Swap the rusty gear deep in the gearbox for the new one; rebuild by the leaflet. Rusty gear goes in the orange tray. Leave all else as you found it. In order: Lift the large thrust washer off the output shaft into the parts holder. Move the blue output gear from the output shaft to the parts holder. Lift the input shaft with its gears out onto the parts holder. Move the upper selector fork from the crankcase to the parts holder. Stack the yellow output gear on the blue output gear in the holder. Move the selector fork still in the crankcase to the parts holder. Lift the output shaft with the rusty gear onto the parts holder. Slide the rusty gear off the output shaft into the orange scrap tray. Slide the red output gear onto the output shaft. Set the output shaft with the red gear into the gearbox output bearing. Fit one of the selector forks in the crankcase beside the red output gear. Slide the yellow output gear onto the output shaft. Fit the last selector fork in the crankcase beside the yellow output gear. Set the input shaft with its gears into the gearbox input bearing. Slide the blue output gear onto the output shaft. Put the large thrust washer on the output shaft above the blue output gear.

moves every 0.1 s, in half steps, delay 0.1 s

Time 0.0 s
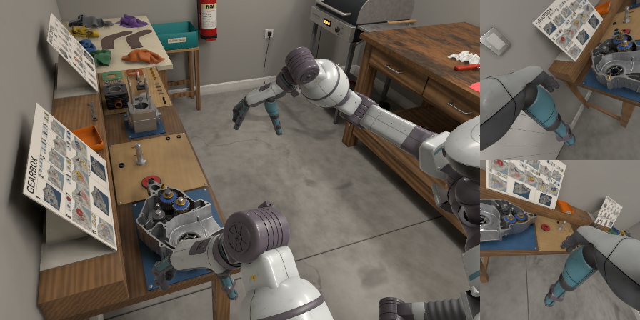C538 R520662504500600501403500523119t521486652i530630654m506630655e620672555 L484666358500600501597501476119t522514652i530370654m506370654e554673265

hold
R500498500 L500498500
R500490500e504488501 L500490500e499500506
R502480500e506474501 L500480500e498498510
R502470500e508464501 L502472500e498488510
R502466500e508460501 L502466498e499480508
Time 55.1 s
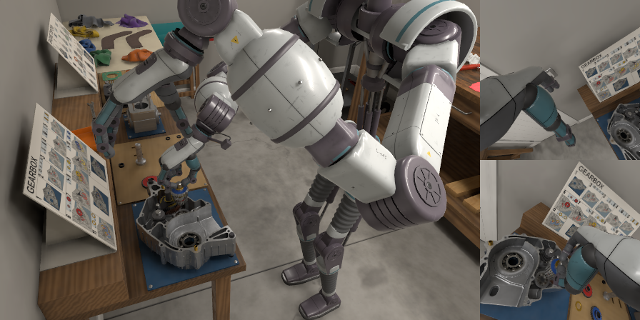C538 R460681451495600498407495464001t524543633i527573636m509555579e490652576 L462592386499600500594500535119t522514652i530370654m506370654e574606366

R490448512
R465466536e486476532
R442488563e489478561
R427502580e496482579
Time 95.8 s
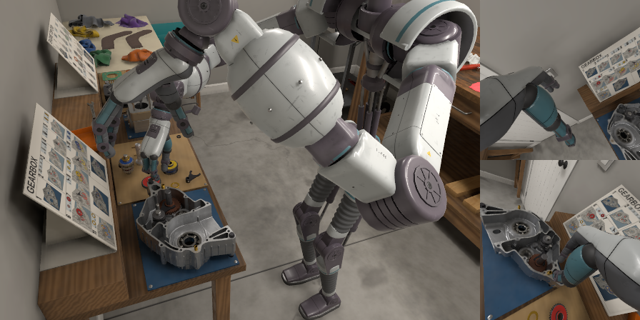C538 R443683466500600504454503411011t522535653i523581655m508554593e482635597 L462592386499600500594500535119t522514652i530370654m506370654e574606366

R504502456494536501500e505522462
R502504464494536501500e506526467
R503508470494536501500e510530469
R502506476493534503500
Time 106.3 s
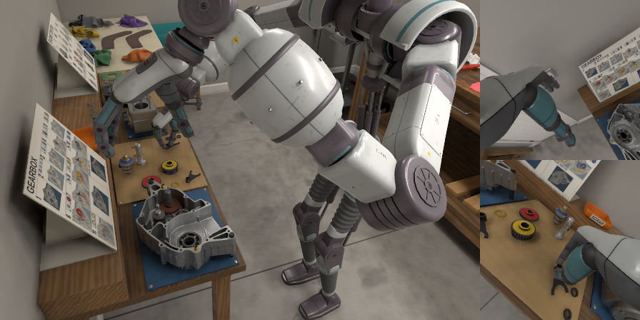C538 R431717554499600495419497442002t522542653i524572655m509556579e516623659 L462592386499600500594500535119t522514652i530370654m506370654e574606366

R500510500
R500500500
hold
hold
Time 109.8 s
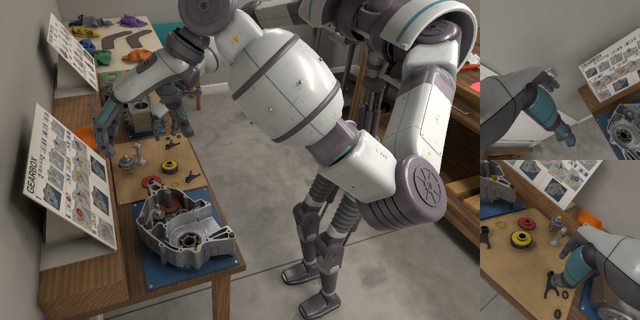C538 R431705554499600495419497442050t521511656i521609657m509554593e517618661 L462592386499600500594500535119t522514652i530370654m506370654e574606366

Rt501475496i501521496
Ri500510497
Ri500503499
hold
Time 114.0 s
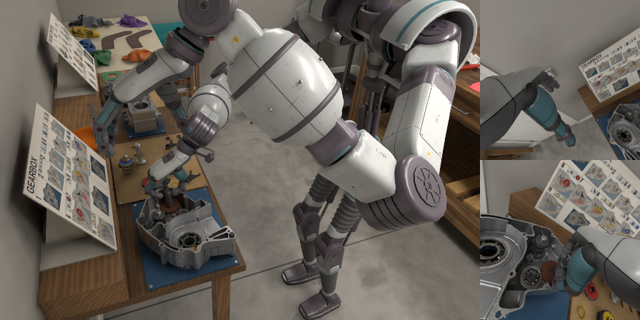C538 R448700459495600498407495464011t524535633i526581635m509554593e493655584 L462592386499600500594500535119t522514652i530370654m506370654e573606366

Ri500495500
hold
Ri500495500
Ri501495500
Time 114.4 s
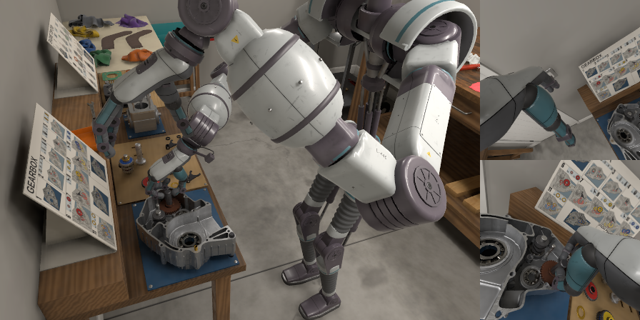C538 R448700459495600498407495464009t524535633i526576635m509554593e493655584 L462592386499600500594500535119t522514652i530370654m506370654e573606366

Ri501495500
Ri501495500
Rt500503499i500499499m500500499
Rt501508497i501495497m500500496
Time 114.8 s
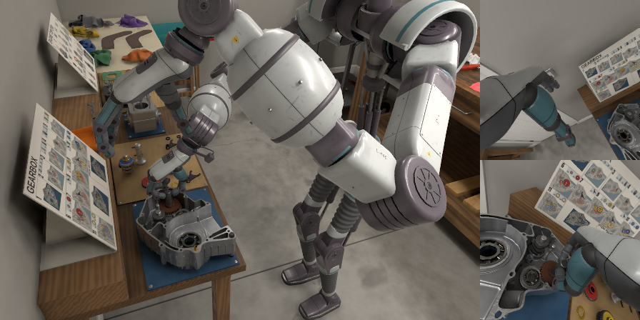C538 R448700459495600498407495464007t524536633i527572636m509554593e493655584 L462592386499600500594500535119t522514652i530370654m506370654e573606366

Rt501512496i501492495
Rt501512496i502491495m500500496
Rt501512496i502489495m500500496
Rm500500496
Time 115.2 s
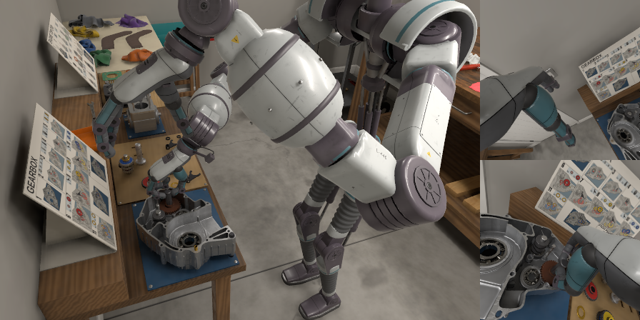C538 R448700459495600498407495464005t524538633i527572635m509554588e493655584 L462592386499600500594500535119t522514652i530370654m506370654e573606366

Rm500500496
R500500500m500500496
hold
Rt502512495m500500496
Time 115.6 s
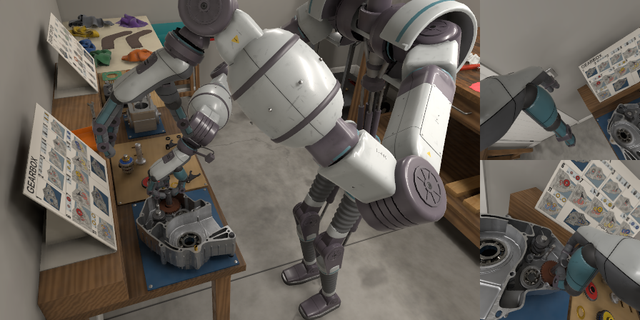C538 R448700459495600498407495464005t524538633i527572635m509554583e493655584 L462592386499600500594500535119t522514652i530370654m506370654e573606366

hold
hold
Rm500502498
R500498500
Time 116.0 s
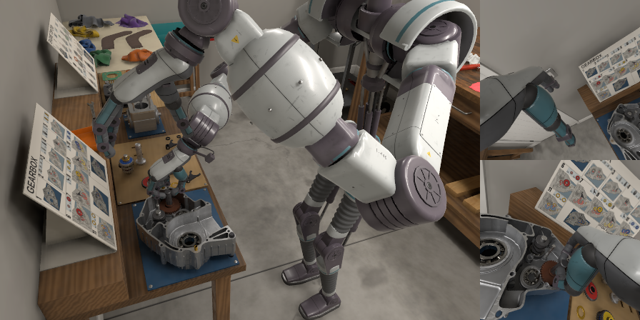C538 R448700459495600498407495464005t524538633i527572635m509554580e493655584 L462592386499600500594500535119t522514652i530370654m506370654e573606366

R500496500
R500494500
R500490500
R500486500
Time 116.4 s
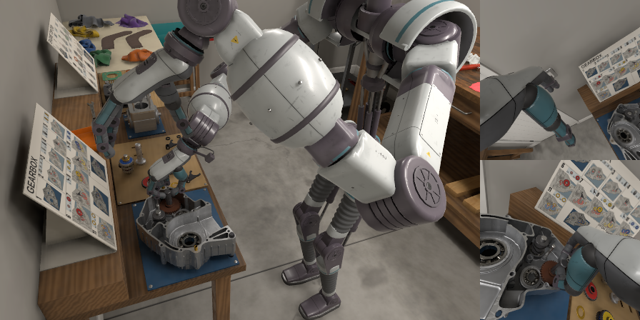C538 R448699459495600498407495464005t524538633i527572636m509556578e492655584 L462592386499600500594500535119t522514652i530370654m506370654e573606366

R500478500
R500470500
R500458500
R502454500
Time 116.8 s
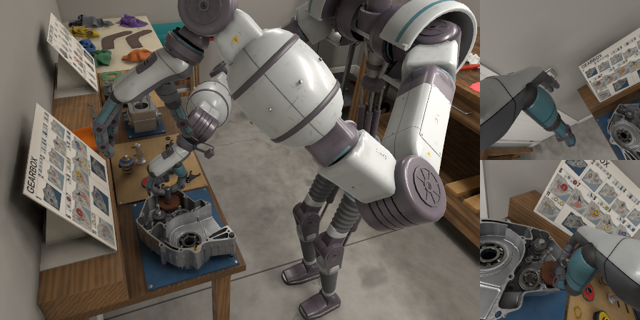C538 R448695459495600498407495464005t524538633i527572636m509556578e492654584 L462592386499600500594500535119t522514652i530370654m506370654e573606366

R502454498
R502458500e487482496
R500456500e486480498
R500454500e486480498
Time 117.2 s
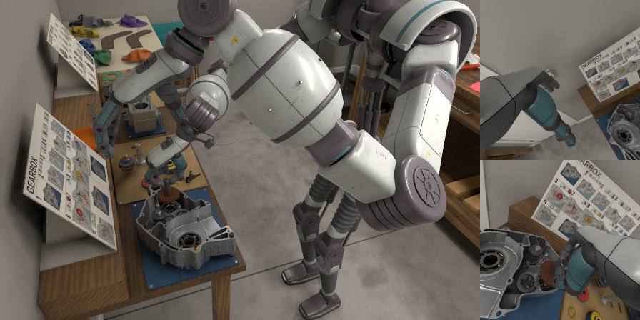C538 R448686459495600498407495464005t524538633i527572636m509556578e490651584 L462592386499600500594500535119t522514652i530370654m506370654e573606366

R502452500
R501454504
R497462530
R495478560502500500500
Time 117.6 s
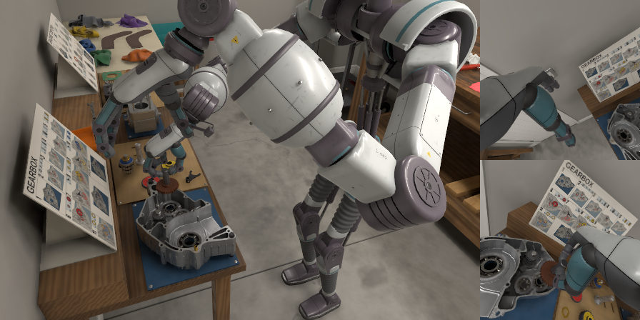C538 R448677459495600498407494464005t524538633i527572636m509556578e487647583 L462592386499600500594500535119t522514652i530370654m506370654e574606366

R494492590e509488587
R493498606e514484604
R492502612500500500500e521480611
R494504613e527478611
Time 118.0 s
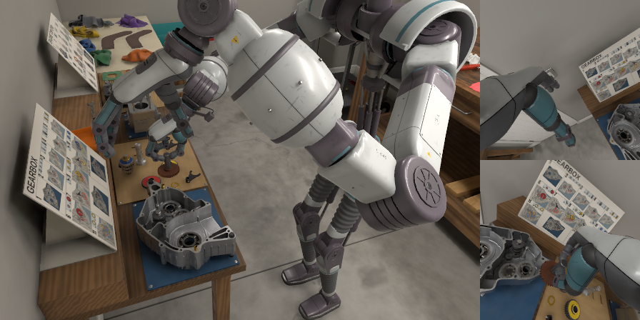C538 R447676482494600499407494464005t524538633i527572636m509556578e490644605 L462592386499600500594500535119t522514652i530370654m506370654e574606366

R492502610502500500500e531474609
R492502610e533468608
R492504610502500500500e537464608
R492504612e542458607
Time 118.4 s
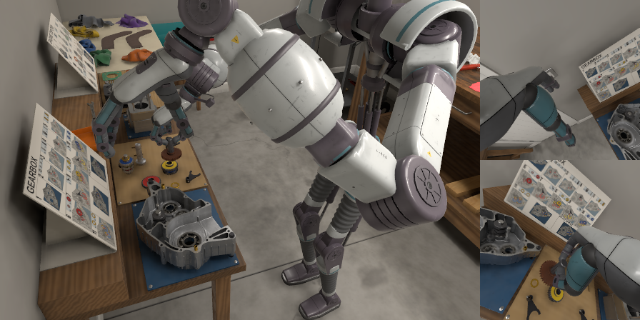C538 R445677505493600499407494464005t524538633i527572636m509556578e497638628 L462592386499600501594500535119t522514652i530370654m506370654e574606366

R492502612500500500500e544452604
R492504612i502488493e547446600
R493508606502500500500e549446590
R493514594e545450575
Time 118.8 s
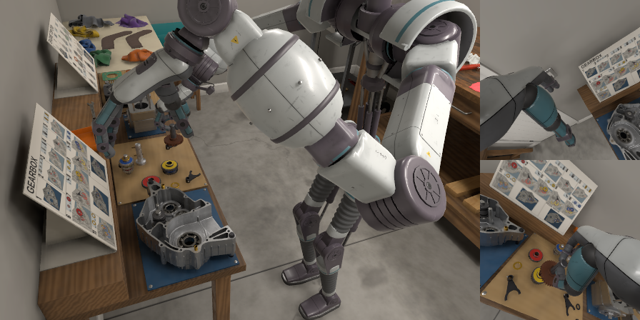C538 R444679528493600500407494464005t524538633i527572636m509556578e507627649 L462592386499600500594500535119t522514652i530370654m506370654e574606366

R494526576e540462558
R498546558e533480541
R497558538e524498523
R496564522e515510509
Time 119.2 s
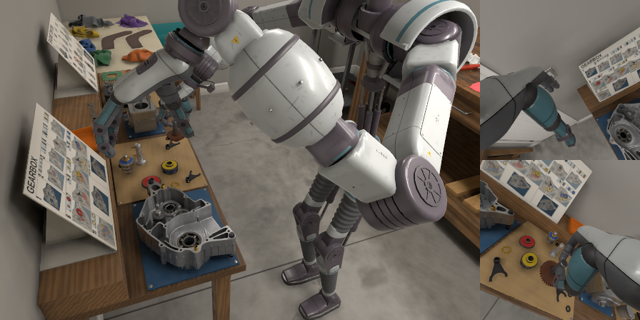C538 R443686540493600500407494463005t524538633i527572636m509556578e514622657 L462592386499600500594500535119t522514652i530370654m506370654e574606366

R498568510e511520498
R502564502500500502500e507524493
R500546500e505520493
R504536499e503516494
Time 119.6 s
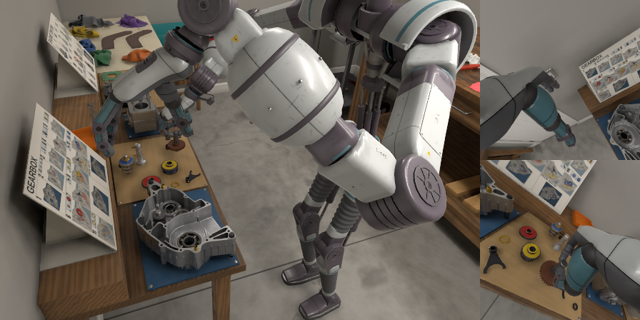C538 R443702542493600500407493464005t524538633i527572636m509556578e516627657 L462592386500600500594500535119t522514652i530370654m506370654e574606366

R500512498
hold
R502498500
hold
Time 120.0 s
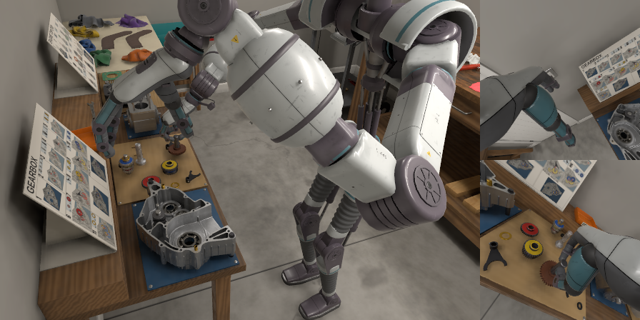C538 R442704542492600500407493464005t524538633i527572636m509556578e517628656 L462592386499600500594500535119t522514652i530370654m506370654e574606366

hold
R500502500
R502506500
R502508500
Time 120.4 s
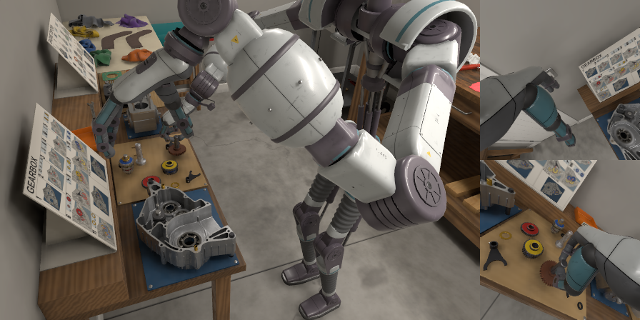C538 R443705542493600500407493464005t524538633i527572636m509556578e517628656 L462592386499600500594500535119t522514652i530370654m506370654e574606366

R500508500
R500508500
R502508500
R500496500
